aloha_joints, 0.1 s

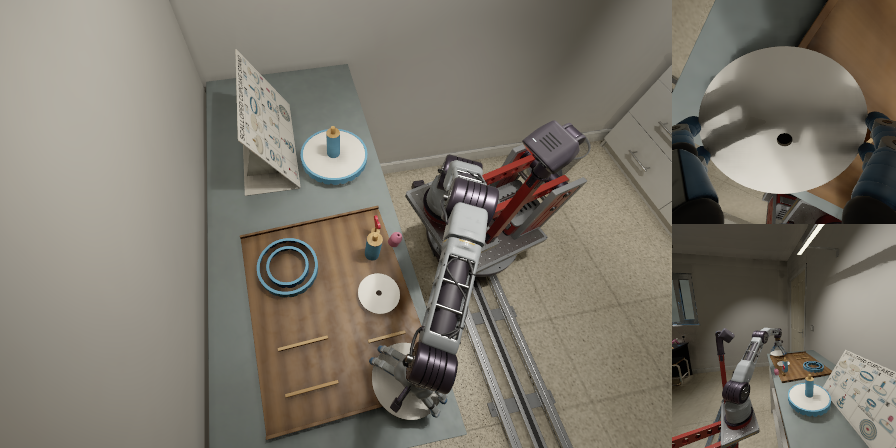R joints -45 43 55 -1 82 109, 816 488 43, 1 -2 -100, 44 -90 2, 126, tips 18 -91 135, 18 92 135, -18 92 135, -18 -92 135. Torso joints 207. Base. Camera 1014 509 1001, -20 -46 -87, -91 42 -1
[-0.786, 0.756, 0.960, -0.022, 1.432, 1.903, 1.00, 0.018, -0.091, 0.135, 0.018, 0.092, 0.135, -0.018, 0.092, 0.135, -0.018, -0.092, 0.135, 0.207, 0.000, 0.000, 0.000]

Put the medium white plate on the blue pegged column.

[-0.786, 0.757, 0.946, -0.022, 1.446, 1.903, 1.00, 0.018, -0.086, 0.138, 0.018, 0.083, 0.140, -0.018, 0.080, 0.142, -0.018, -0.081, 0.142, 0.207, 0.000, 0.000, 0.000]
